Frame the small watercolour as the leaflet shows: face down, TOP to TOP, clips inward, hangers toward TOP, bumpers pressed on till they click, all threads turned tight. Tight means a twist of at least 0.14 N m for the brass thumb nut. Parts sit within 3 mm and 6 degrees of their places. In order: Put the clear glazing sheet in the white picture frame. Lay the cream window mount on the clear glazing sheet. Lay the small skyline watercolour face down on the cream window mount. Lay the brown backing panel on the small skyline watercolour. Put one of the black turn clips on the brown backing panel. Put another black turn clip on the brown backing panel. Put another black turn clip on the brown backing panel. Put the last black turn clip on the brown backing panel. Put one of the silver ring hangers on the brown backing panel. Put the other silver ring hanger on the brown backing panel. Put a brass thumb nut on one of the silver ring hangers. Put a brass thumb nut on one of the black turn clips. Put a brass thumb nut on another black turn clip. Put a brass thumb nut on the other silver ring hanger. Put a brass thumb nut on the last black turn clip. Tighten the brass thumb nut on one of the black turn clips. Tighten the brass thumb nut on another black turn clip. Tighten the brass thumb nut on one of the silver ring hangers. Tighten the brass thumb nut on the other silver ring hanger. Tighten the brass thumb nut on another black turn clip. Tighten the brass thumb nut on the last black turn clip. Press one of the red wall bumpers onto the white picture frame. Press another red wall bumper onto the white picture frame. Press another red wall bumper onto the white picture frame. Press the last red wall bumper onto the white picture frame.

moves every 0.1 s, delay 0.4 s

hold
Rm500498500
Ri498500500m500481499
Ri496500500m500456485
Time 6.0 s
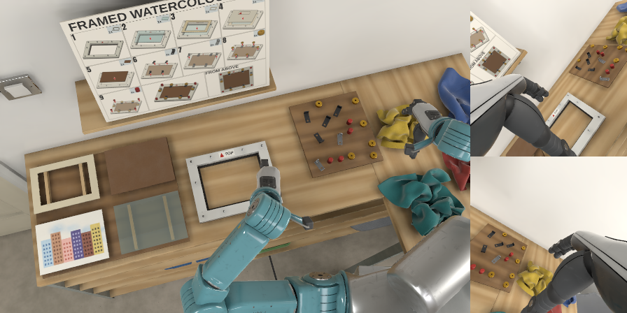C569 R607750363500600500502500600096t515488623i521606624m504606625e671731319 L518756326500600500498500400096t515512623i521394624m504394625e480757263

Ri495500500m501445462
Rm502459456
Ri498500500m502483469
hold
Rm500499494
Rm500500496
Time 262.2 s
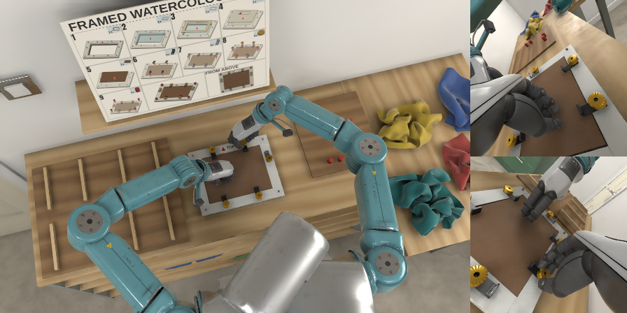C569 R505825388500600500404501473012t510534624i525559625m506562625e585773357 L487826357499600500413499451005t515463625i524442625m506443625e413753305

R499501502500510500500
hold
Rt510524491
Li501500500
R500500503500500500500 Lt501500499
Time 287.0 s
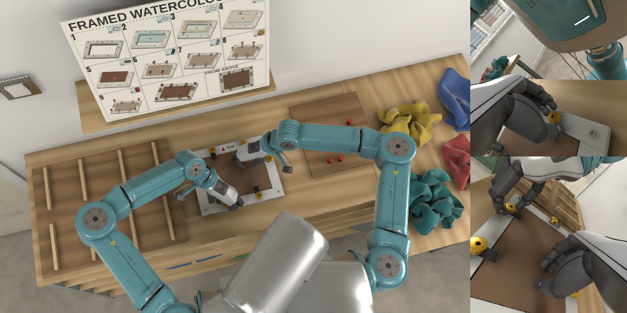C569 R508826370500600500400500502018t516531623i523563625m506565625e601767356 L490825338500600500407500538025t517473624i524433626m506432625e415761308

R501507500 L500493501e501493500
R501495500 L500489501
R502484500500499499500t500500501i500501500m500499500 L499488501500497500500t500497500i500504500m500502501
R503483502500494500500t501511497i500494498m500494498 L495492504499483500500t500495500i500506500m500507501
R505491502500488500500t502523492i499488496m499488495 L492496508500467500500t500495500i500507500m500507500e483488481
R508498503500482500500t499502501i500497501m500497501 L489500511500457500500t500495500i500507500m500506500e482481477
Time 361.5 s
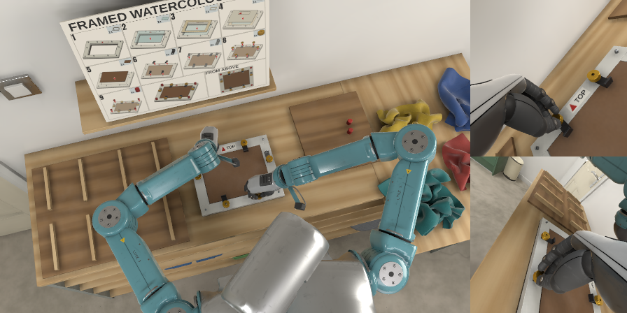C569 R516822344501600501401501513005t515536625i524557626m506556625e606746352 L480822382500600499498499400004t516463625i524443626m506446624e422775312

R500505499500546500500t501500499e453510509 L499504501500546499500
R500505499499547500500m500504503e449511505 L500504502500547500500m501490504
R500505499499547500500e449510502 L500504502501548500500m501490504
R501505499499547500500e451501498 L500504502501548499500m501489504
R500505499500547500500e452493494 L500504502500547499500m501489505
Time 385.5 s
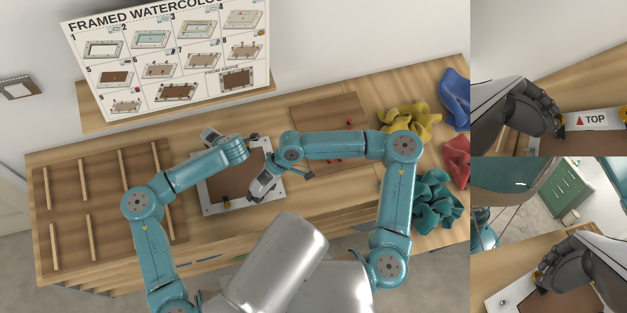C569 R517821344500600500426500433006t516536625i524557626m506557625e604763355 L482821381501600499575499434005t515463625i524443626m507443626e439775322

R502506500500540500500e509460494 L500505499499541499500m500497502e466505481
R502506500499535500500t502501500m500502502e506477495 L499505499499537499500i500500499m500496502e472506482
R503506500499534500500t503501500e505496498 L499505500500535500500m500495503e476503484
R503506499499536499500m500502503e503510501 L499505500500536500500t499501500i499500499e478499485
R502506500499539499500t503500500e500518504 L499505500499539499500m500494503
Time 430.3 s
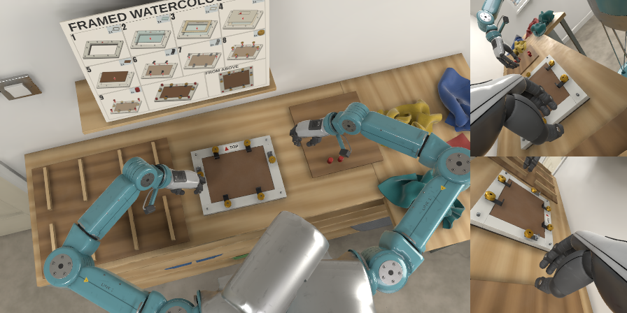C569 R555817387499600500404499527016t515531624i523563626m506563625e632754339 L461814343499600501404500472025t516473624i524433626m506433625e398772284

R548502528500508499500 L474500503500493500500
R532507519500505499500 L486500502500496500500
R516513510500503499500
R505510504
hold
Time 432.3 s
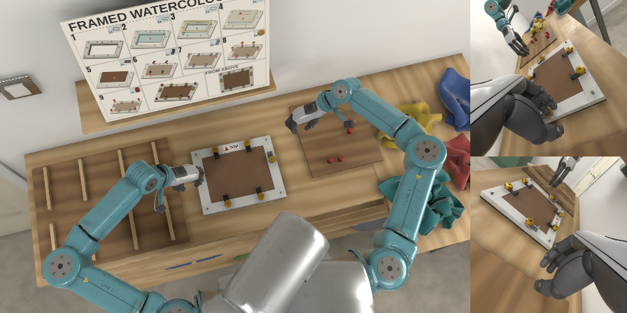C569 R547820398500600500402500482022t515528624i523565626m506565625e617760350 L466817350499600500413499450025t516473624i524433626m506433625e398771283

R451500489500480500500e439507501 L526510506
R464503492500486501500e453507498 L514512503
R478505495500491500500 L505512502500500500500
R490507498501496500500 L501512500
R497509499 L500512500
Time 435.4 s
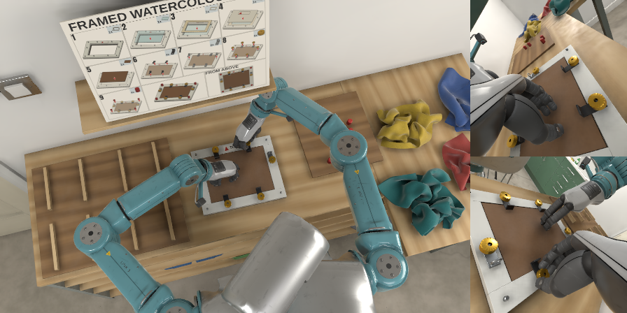C569 R508825388500600501423500436012t514533624i524559625m506561625e572766357 L489826357500600500412500453025t515473624i524434625m506433625e412777302

R500500502500527501500t510524491i497488496
R500500501500527500500t511524491m499488494e514479498
R500500500499527500500i497487495
R499500500499528500500e499465495 Lt497501500i500497500
R499500500500522500500t514523491m500491496
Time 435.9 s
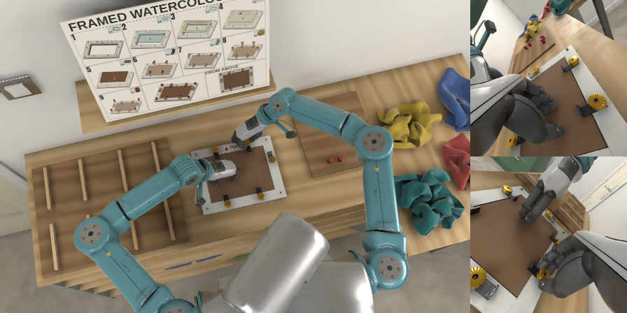C569 R508825388500600500403500478012t510533624i524559625m506561625e587761358 L489826357500600501412500453025t515473624i524434626m506433625e412777302

R500500500500511500500
Lt497501500
hold
hold
R499501502500508499500e494490498
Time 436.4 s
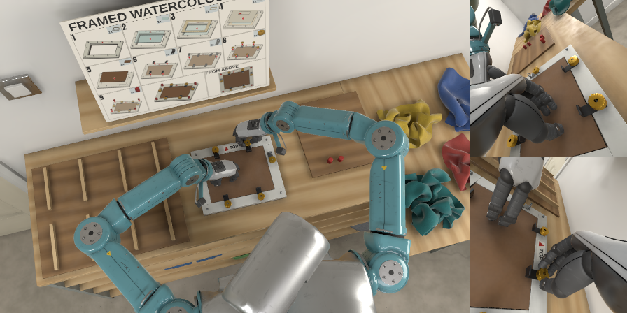C569 R508825388500600500403499524010t510534624i525559625m505560624e590747356 L489826357499600500412499453024t515473625i524433625m506433625e412777303

R499501502500515499500e489479495 Lt497502500
R499501502500518500500e483473493
R499501502500517500500e478472491
R500500502500512500500t511524490i496487495m500489495
hold
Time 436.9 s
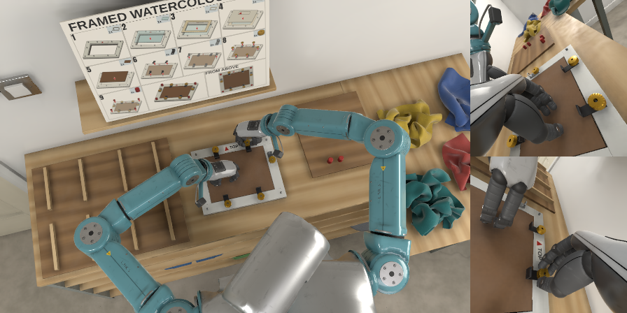C569 R508825388500600500405500533011t513534624i525559625m506560625e589745355 L489826357499600500412499453025t515473624i524433625m506433625e412777303

Lt499501500
Lt500496499i500501500m500502499
Lt501492498i500503499m500504499
Lt501491498i500504499
R500501502500499500500t512525491m500488495 Lt501490498
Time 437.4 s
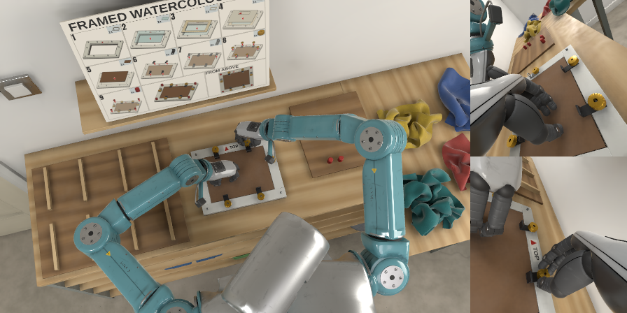C569 R508825388499600500413499550011t513534624i524559625m506561625e582734352 L489826357499600500412500453025t515473624i524433625m506433625e412777302

R499501501500490499500e522527509 Lt501494499
R499501501500481499500t510520493i497489496m500490496 Lt500498500
R500501502499484500500t503508498i499496499m500496499 Lt500502501i500501501
R500501501t498500499i501500500m500501500 Lt499504501m500499501
R500501500500499500500t497499499i500501499m500502500 Lt499505502i500499501m500498501
R500501500t498499500i500502500m500503500
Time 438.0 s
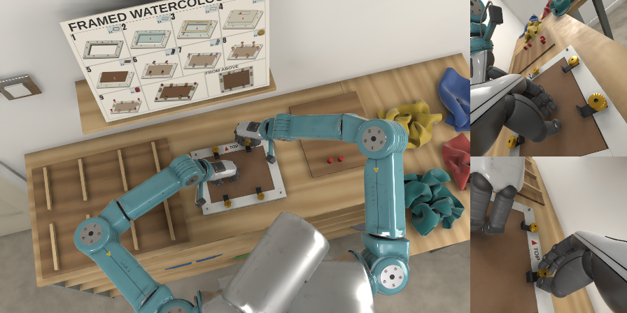C569 R508825388500600501411500545011t514533624i524558625m506561625e585739354 L490826357501600501412501453013t516465622i524435624m506437624e412777302

Rt499499500i499502500m500503500 Lt499505501
Rt500496500i500506500m500505500 Lt499506501m500498500
Rt501496500i499507500m500505500
Ri499505500m500502500 Li500498501
Rt501499500i499501500 Lt500506502
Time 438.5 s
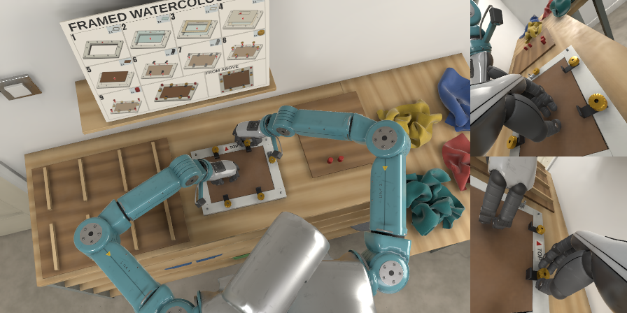C569 R508825388500600500405500531016t513531624i525561625m506563625e591747356 L490826357501600501412501453014t516465623i524436625m506436625e412777302

Rt501500500i500499500
hold
R499500501
R499498501 L497510499
R500494501 L497509499m500500501
R500490501 L497498499
R501487500t501501500i500497500m500498500 L497484499
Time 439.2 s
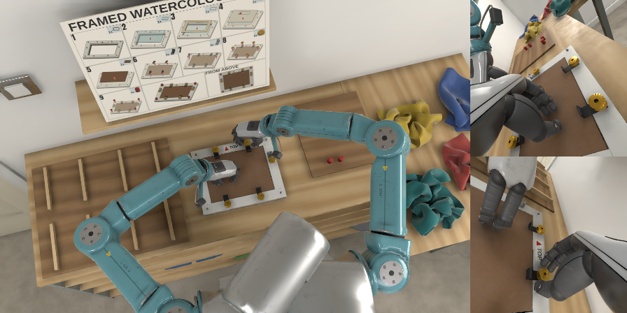C569 R508825388500600500405500531025t514527624i524567626m506567625e591747356 L490826357501600501412501453016t516466623i524436625m506434625e412777302

R508486498t501502500i500498500m500499500 L497472499
R519487496500501500500t501509498i499495499m500496499 L495468498t500502500m500499500
R533493493500502500500t500502500i500498500m500497500 L482475495
R528498494500502500500t500506499i500496499m500497499 L480487495500499500500
R513500497t499498501i500501500m500500501
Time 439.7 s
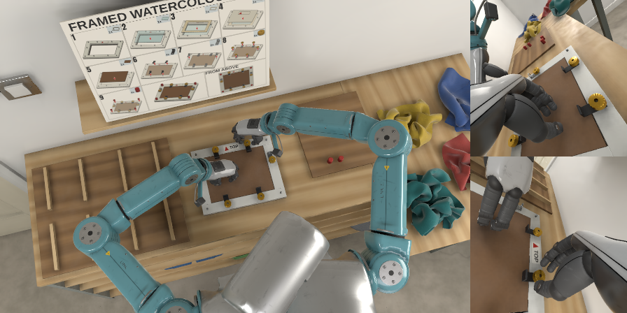C569 R508821388500600500405500531024t515527624i524566626m506567625e592745355 L489824357500600500412500453022t516471624i524434625m506434625e411776302

R501501500499500500500t500503499i500498499m500498499
R500501501t500497501i500502501m500500501
hold
hold
R502500500 L499500500
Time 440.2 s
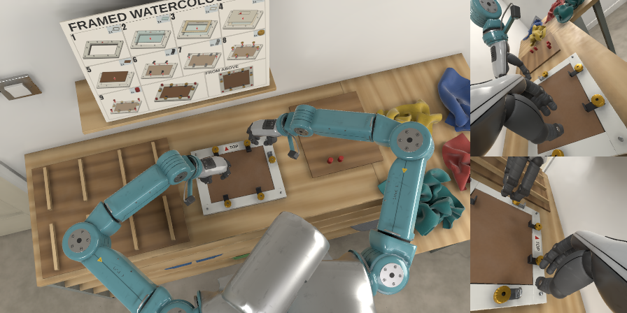C569 R519817386500600501406500534014t515533623i524561625m506563625e603742352 L483813355499600500412500453024t515473624i524434625m506433626e407771298

R510500497500501500500 L492497498
R522500494e523502493 L481494495500499499500
R539500490500503500500e541506486 L461496490500498499500
R553500489500504500500e553514479 L444499485499498500500
R560500488500504499500e559517471 L435500482499497500500
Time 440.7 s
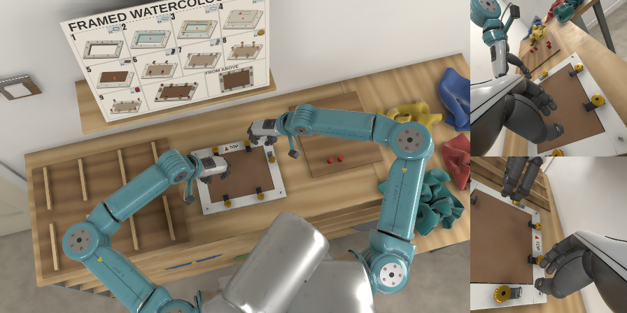C569 R519817386500600500406500534018t515531624i524563626m506563626e603743352 L483813355499600500412499453025t515473624i524434625m506433626e407771299

R562500487500504499500e555519466 L434500482500497500500
R561500487499504500500e554521459 L438501483500497500500
R560500488499504500500 L446500485
R555501489499504499500 L459500489499498501500
R546502490 L472500493
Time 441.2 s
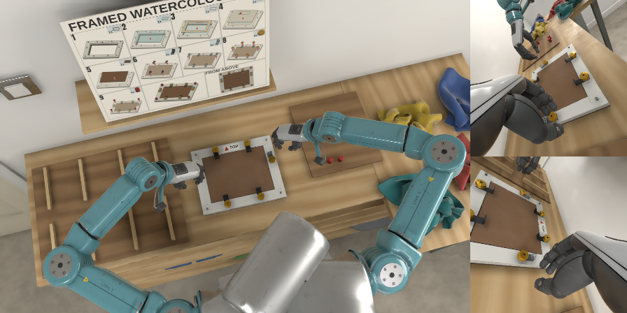C569 R541817381500600501408499539018t515531624i524563626m506563626e625747343 L461812349500600500414500450025t515473624i524434625m506433626e397770282

R529508494499501499500 L485501497
R514512498
R505510500500501499500
hold
R500501500500500500500
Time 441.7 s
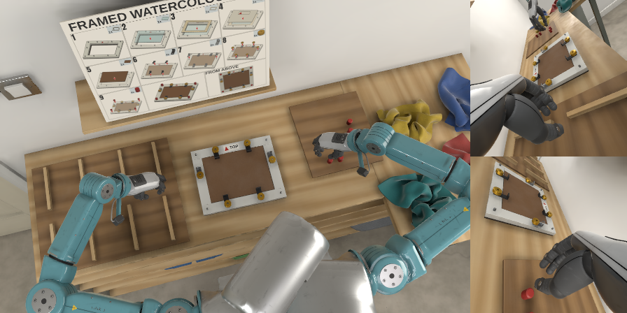C569 R570817375500600500411500545018t515531624i524563626m506563626e648757321 L436812342500600500416500446025t515473624i524434625m506433626e392769265

hold
R500500500
hold
hold
R500500499 L500500499
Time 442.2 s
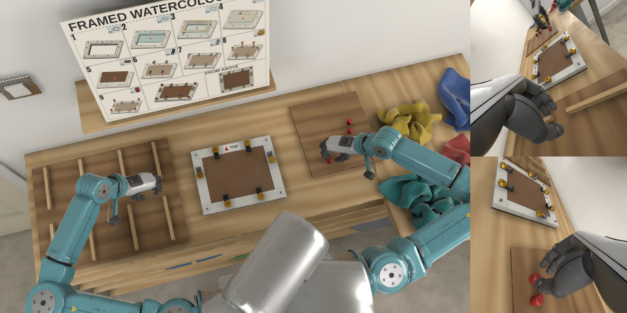C569 R574821374500600500411500546018t515531624i524563626m506563626e649759319 L434812342500600500416500446025t515473624i524434625m506433626e392769264

hold
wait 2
R500506500
R499512501
R499514501
R500512500t500503500i500496500m500497500
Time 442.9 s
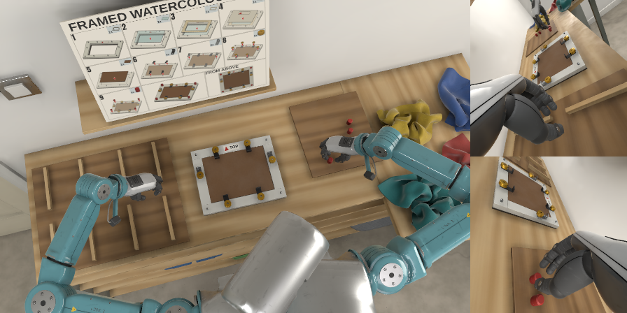C569 R574821374500600500411500546018t515531624i524563626m506563626e649759319 L434812342500600500416500446025t515473624i524434625m506433626e392769264

R500507500t500505500i500494500m500494500
Rt500505500i500493500
Rt500505500i500493500m500494500
Rt500503499i500497499m500498499
Rt501509497i499496498m500496498
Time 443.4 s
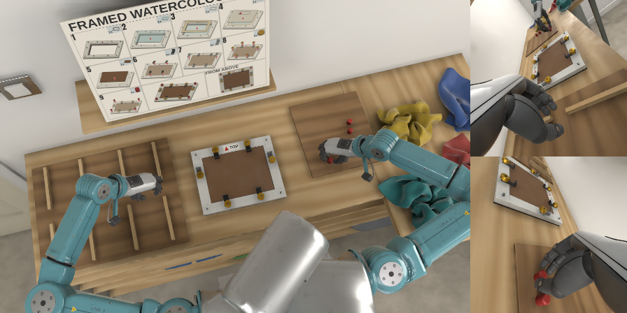C569 R574826374500600500411500546017t515531624i524563626m506562626e649760320 L434812342500600500416500446025t515473624i524434625m506433626e392769264

Rt501516494i498494496m500494496
Rt502517494i498493497m500493496
Ri498491497m500492496
Rt501515495
R500497500
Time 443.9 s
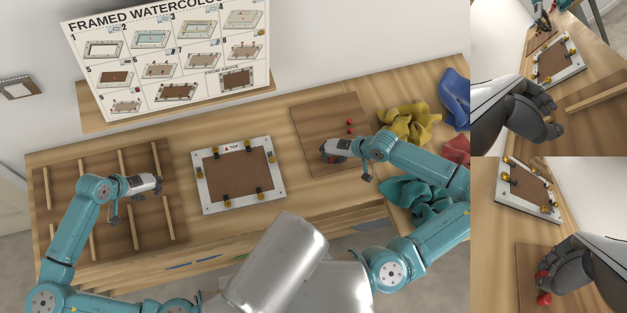C569 R574826374500600500411500546009t515534625i524557626m506558626e649760320 L434812342500600500416500446025t515473624i524434625m506433626e392769264

R498487500
R494477500
R481478500
R465484502499499500500
R449492503499498500500
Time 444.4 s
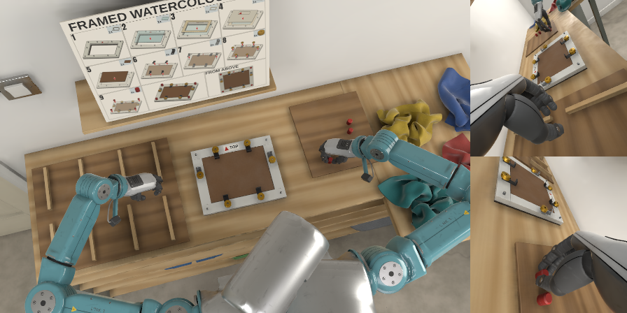C569 R574826374500600500411500546007t516535624i524557626m507558625e649760320 L434812342500600500416500446025t515473624i524434625m506433626e392769264

R439497503500498500500
R435500502500498501500
R434500503501498501500e449487540
R433500503501497501500e444488536
R433500503e441492531
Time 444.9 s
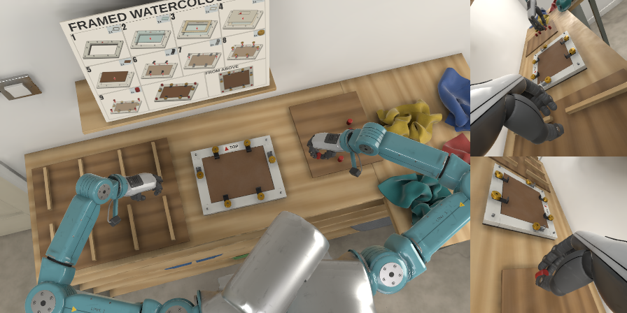C569 R560817375500600499410501544007t516535624i524557626m507558625e642755329 L434812342500600500416500446025t515473624i524434625m506433626e392769264

R433500503500498501500e439497526
R434500503500497500500e440499520
R434500503501497500500e438503515
R434500503501498501500e439504509
R433500504501498501500e437508504
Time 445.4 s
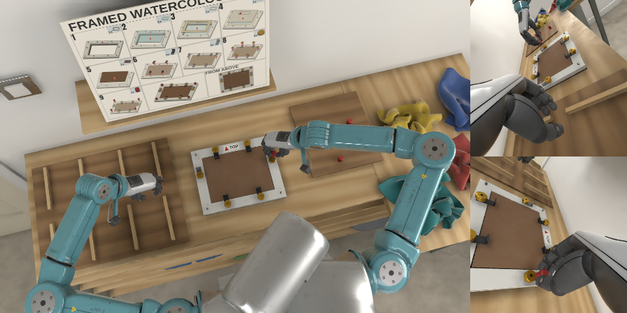C569 R525817376500600500409500541007t516535624i524557626m507558625e614749350 L434812342500600500416500446025t515473624i524434625m506433626e392768264

R434499504501497501500e437511499
R440500504e443512494
R449501503500498501500
R466506503
R482511503 L501500500
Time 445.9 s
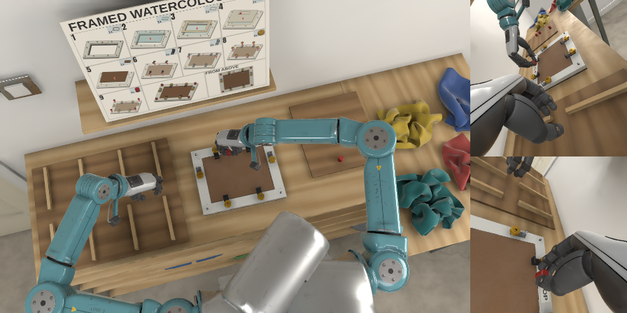C569 R490817378500600499407501536007t516535624i524557626m507558625e581751357 L434812342500600500416499446025t515473624i524434625m506433626e392768264

R494509502
R499504501
R500500501501500500500
hold
R500500501
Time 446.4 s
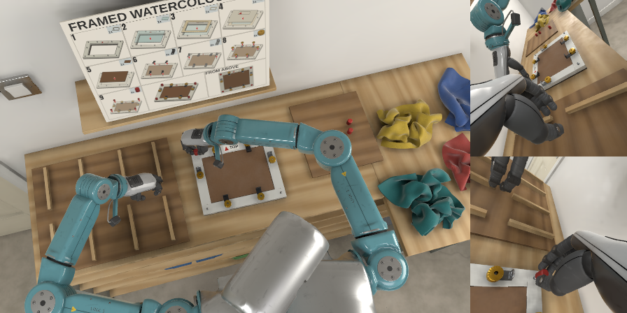C569 R467819379500600499406501533007t516535624i524557626m507558625e558758353 L434812342500600500416500446025t515473624i524434625m506433626e392768264

R501502501
R502505501
R501505501
R499505501
R499504501
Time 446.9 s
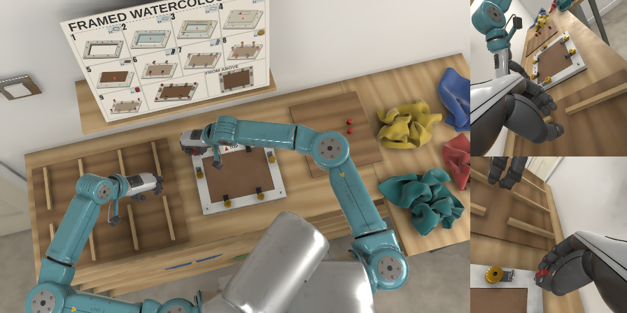C569 R467820379500600500406500533007t516535624i524557626m507558625e558758353 L435812342500600500416500446025t515473624i524434625m506433626e392768264

R500505500
R500508500
R501510500
R501513499
R501514499
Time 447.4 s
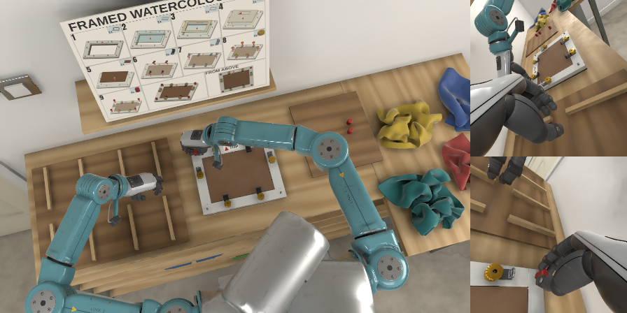C569 R467822380500600500406500533007t516535624i524557626m507558625e558760353 L435812342500600500416500446025t515473624i524434625m506433626e392768264

R500513499
hold
hold
Rt502516495m499494498
hold
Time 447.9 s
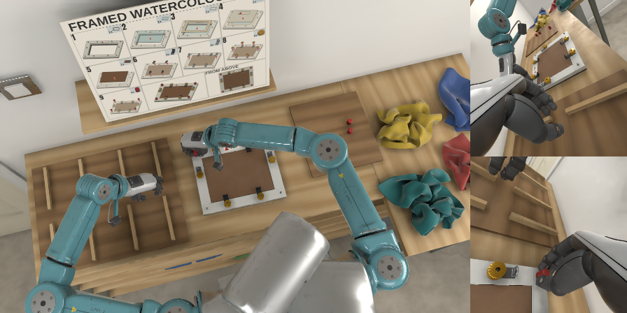C569 R467825380499600500406500533007t515535624i524557626m507557625e558761353 L435812342500600500416500446025t515473624i524434625m506433626e392768264

R501508500
hold
R501507501t501513496i499494498m500496499
R500503501t500504499i500498500m500499500
R499499501t500499500i500501500m500501500
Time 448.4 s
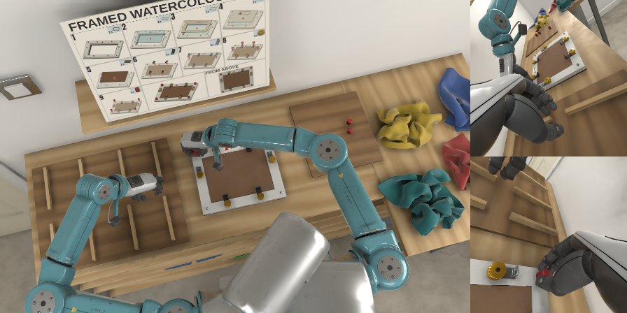C569 R467825380499600500406499533007t515534624i524556625m506556624e557762353 L435812342500600500416500446025t515473624i524434625m506433626e392768264

R499499501t500499500
R500499501t500499500i499502500m500502500
R500496501t500499500i500503500m500503500
R501492501t500497500i500504500m500504500
R506485502e507487502
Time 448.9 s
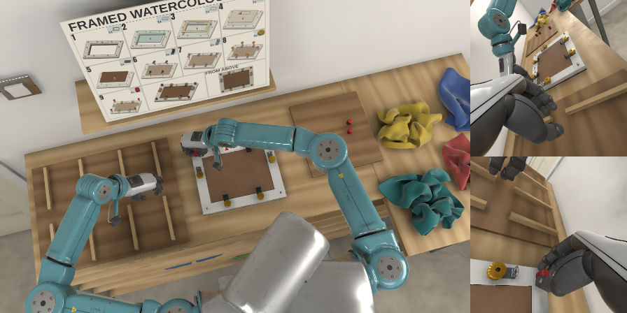C569 R467825380500600500406500533009t515533625i524557626m506557625e557761353 L435812342500600500416500446025t515473624i524434625m506433626e392768264

R514480503i500503500
R532485507500501500500t500501500m500502501
R549494511500502500500
R560500514500502500500e555492508
R564501515500502500500e557494504
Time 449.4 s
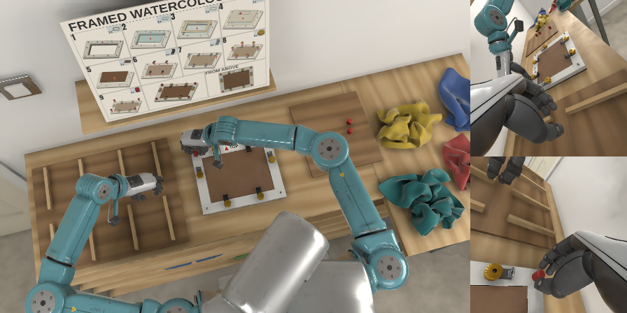C569 R467821380500600500406500533017t515529625i524562626m506561625e559759354 L434812342500600500416500446025t515473624i524434625m506433626e392768264

R566500515e559496499
R567501515499502499500
R566501515499502499500
R566501515499502499500
R566500515500502500500e550505484
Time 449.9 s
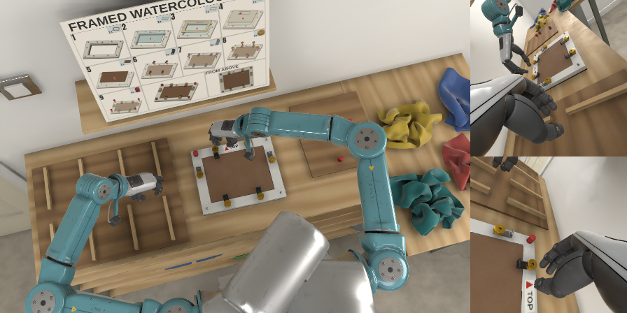C569 R492817386499600501407499536018t516530625i524563626m506563626e583753357 L435812342500600500416500446025t515473624i524434625m506433626e392768264

R566500515500502500500e546504481
R565500516500502499500e541506480
R565500516500502499500e537508479
R565501515500502499500e533508478
R566500515499502500500e529506478
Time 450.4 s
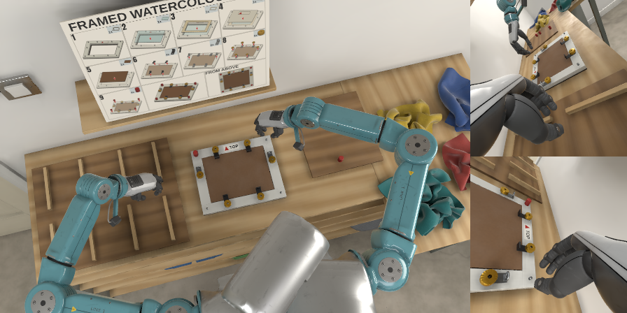C569 R528817394499600501408499539018t516530625i524563626m506563626e612755351 L435812342500600500416500446025t515473624i524434625m506433626e392768264

R565500515499502500500
R564501515500502499500
R559500514500502499500
R551501512500502500500
R534507508
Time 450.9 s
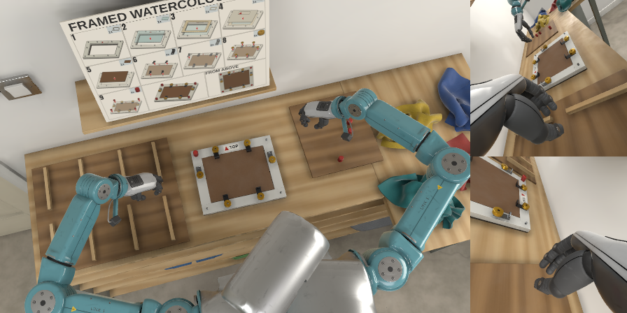C569 R562817401500600501410499543018t516530625i524563626m506563626e632759340 L435812342500600500416500446025t515473624i524434625m506433626e392768264

R517513505500501499500
R506510502
hold
hold
hold
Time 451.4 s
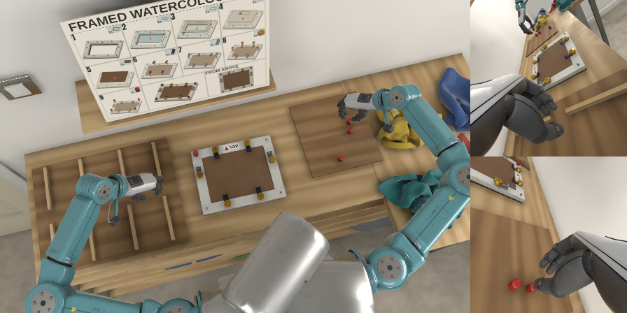C569 R590818408499600500411499546018t516530625i524563626m506563626e639762333 L435812342500600500416500446025t515473624i524434625m506433626e392768264

R499507500
R500513500
R500514500e498501503
R500512500t500504500i500496500m500497500
Rt500506500i500494500m500494500
